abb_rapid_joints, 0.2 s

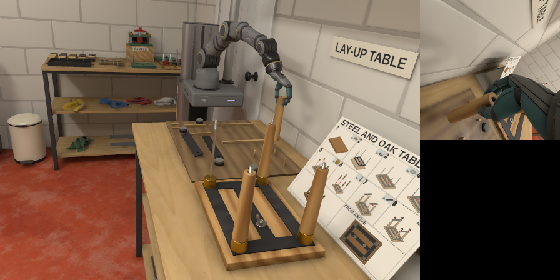R joints -11 45 -3 56 12 42 -17, 675 130 237, 4 -1 -100, 94 34 3, 20, tips 13 23 104, 21 56 105, 5 56 105. Torso joints 582. Base. Camera 1739 -476 571, -87 27 -40, 26 96 9
MoveAbsJ [-11.1,44.8,-3.4,55.6,11.6,41.7,-16.7], vmax, fine, tool0;
g_MoveTo 20.2;
Set_thumb [12.8,22.9,104.3];
Set_index [20.6,55.8,105.3];
Set_middle [5.4,55.6,104.7];
Set_torso [582.0];
Set_base [0.0,0.0,0.0];

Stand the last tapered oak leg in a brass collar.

MoveAbsJ [-4.2,31.9,3.1,67.6,15.7,44.9,-30.5], vmax, fine, tool0;
g_MoveTo 5.7;
Set_thumb [15.4,43.8,97.3];
Set_index [18.6,45.5,102.2];
Set_middle [5.2,46.6,100.8];
